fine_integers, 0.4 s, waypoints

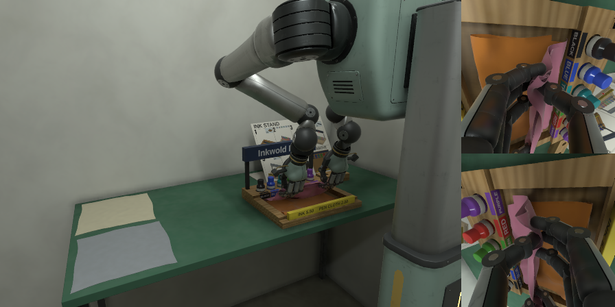R 355 -117 76, 40 1 -92, -92 0 -40, 0, tips 0 -5 143, 23 0 144, 0 10 148, -23 -2 144. L 372 50 72, 41 0 -91, 91 -1 41, 0, tips 0 5 143, 23 1 144, 0 -11 148, -23 0 144. Base. Camera -446 637 490, 88 -40 -26, -42 -91 -3
35476,-11742,7644,-19996,19875,-4063,0,0,-543,14281,2303,-21,14386,0,1023,14751,-2303,-164,14356,37185,5048,7178,19965,19850,4224,0,0,546,14283,2303,65,14354,0,-1085,14768,-2303,-5,14385,0,0,0

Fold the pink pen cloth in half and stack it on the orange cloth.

34036,-11773,6746,-19793,19675,-4366,0,0,389,13812,2303,-5,14382,0,-105,14294,-2303,-248,14312,36083,4965,6277,19757,19631,4544,0,0,-392,13790,2303,48,14352,0,171,14296,-2303,11,14364,10,23,0
